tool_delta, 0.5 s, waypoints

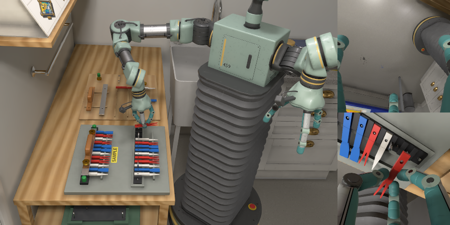R -43 918 1229, 19 98 1, -5 0 100, 14, tips 0 -17 146, 11 7 146, -12 7 146. L 390 558 755, 0 100 0, -81 0 59, 142, tips 0 82 147, 71 -41 147, -71 -41 147. Base. Camera 1818, 4 57 82, 100 -7 0

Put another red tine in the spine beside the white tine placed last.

R505493538500500500486t500505498i497497498m504497498 L500500500500500500500 B500500500
